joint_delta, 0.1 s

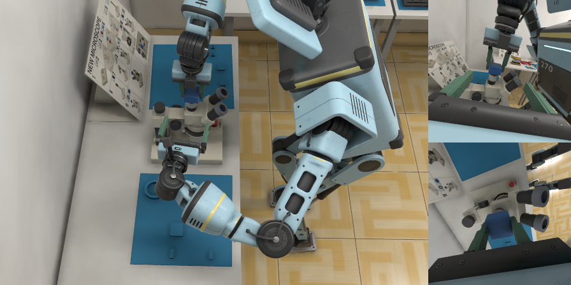R joints 158 -3 -123 92 -45 62 166, 440 53 283, 3 0 -100, -100 7 -3, 46. L joints 67 56 -37 101 -32 72 -75, 451 187 308, -17 -98 -7, -98 18 -1, 110. Torso joints 411. Base. Camera 370 1084 1585, 0 -55 -84, -100 -1 1

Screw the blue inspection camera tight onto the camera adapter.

R504498495499506498525497 L500500500500500500500500
